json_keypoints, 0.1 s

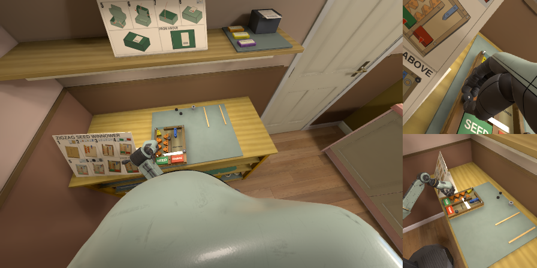R 550 147 78, 1 1 -100, 98 -21 1, 13, tips 13 40 148, 31 69 149, 8 75 150, -13 49 70. Base. Head -20 57. Camera 96 -23 876, 52 -19 -84, -34 -94 0
{"arm": {"points": [549.3, 145.8, 198.2, 534.0, 150.1, 78.1, 566.2, 143.3, 78.3], "thumb": [12.8, 40.1, 147.6], "index": [31.3, 69.5, 149.5], "middle": [8.1, 74.7, 149.7], "ring": [-13.4, 49.4, 70.2]}, "base": [0.0, 0.0, 0.000], "head": [-0.350, 0.990]}

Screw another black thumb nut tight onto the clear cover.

{"arm": {"points": [549.8, 144.6, 199.1, 540.9, 147.7, 79.1, 559.9, 141.2, 79.2], "thumb": [25.8, 69.1, 136.6], "index": [28.3, 58.5, 144.4], "middle": [7.1, 58.7, 142.7], "ring": [-13.4, 50.2, 68.2]}, "base": [0.0, 0.0, -0.001]}
